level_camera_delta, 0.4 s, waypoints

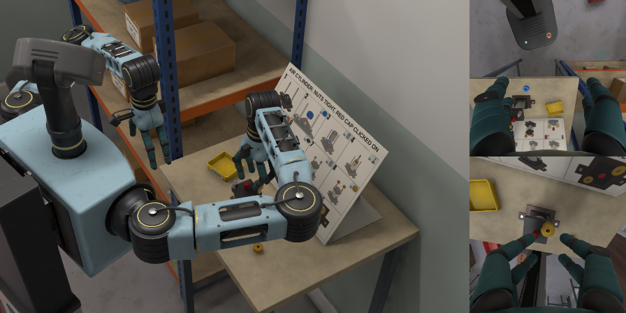R 56 1096 1066, -6 100 -6, 69 0 -73, 36, tips 19 -26 131, 19 26 131, -19 25 131, -19 -25 131. L -202 1023 1102, 0 100 0, -48 0 88, 112, tips 19 66 131, 19 -66 131, -19 -66 131, -19 66 131. Base. Camera 1255, 0 69 72, 100 -1 0

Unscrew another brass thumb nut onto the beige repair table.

R501529499500501500482t500511500i500489500m500495500r500505500 L500500500 B500500500
